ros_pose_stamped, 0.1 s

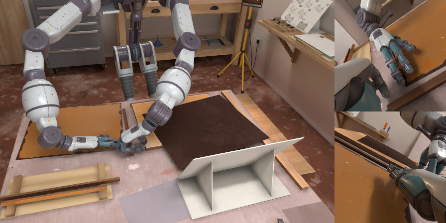R 638 -451 718, 1 33 -94, 26 91 32, 35, tips 73 128 92, 38 177 120, 6 189 125. L 736 -317 774, 0 -4 -100, 18 98 -4, 12, tips 24 -35 133, 26 -81 135, 9 -54 92. Base. Camera 1664 -586 1678, -74 35 -57, 42 91 2
right_pose: {position: {x: 0.6377, y: -0.4509, z: 0.7179}, orientation: {x: -0.128, y: -0.978, z: -0.167, w: 0.019}}
right_gripper: {position: 0.0347}
right_thumb: {thumb_x: 0.0728, thumb_y: 0.1281, thumb_z: 0.0915}
right_index: {index_x: 0.0375, index_y: 0.1770, index_z: 0.1196}
right_middle: {middle_x: 0.0062, middle_y: 0.1895, middle_z: 0.1254}
left_pose: {position: {x: 0.7362, y: -0.3166, z: 0.7741}, orientation: {x: 0.089, y: 0.996, z: -0.020, w: 0.002}}
left_gripper: {position: 0.0117}
left_thumb: {thumb_x: 0.0239, thumb_y: -0.0355, thumb_z: 0.1329}
left_index: {index_x: 0.0260, index_y: -0.0811, index_z: 0.1352}
left_middle: {middle_x: 0.0088, middle_y: -0.0541, middle_z: 0.0924}
base: {forward: 0.0000, left: 0.0000, turn_left: 0.000}

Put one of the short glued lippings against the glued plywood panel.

right_pose: {position: {x: 0.6387, y: -0.4489, z: 0.7149}, orientation: {x: -0.128, y: -0.978, z: -0.167, w: 0.018}}
right_gripper: {position: 0.0348}
right_thumb: {thumb_x: 0.0725, thumb_y: 0.1286, thumb_z: 0.0917}
right_index: {index_x: 0.0377, index_y: 0.1763, index_z: 0.1203}
right_middle: {middle_x: 0.0060, middle_y: 0.1900, middle_z: 0.1252}
left_pose: {position: {x: 0.7362, y: -0.3166, z: 0.7681}, orientation: {x: 0.089, y: 0.996, z: -0.020, w: 0.003}}
left_gripper: {position: 0.0116}
left_thumb: {thumb_x: 0.0239, thumb_y: -0.0354, thumb_z: 0.1329}
left_index: {index_x: 0.0259, index_y: -0.0810, index_z: 0.1348}
left_middle: {middle_x: 0.0088, middle_y: -0.0542, middle_z: 0.0922}
base: {forward: 0.0000, left: 0.0002, turn_left: 0.000}
